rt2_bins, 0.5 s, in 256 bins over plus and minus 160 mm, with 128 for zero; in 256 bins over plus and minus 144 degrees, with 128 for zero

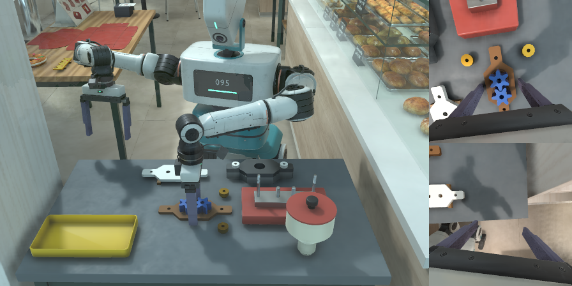R 343 -340 94, 14 1 -99, 8 -100 0, 128. L 531 31 12, 0 0 -100, 96 26 0, 98. Base. Camera 1384 386 788, -81 -27 -52, -31 95 -3

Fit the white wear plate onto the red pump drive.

0 128 128 128 128 128 128 0 122 123 153 128 128 128 59 128 128 128
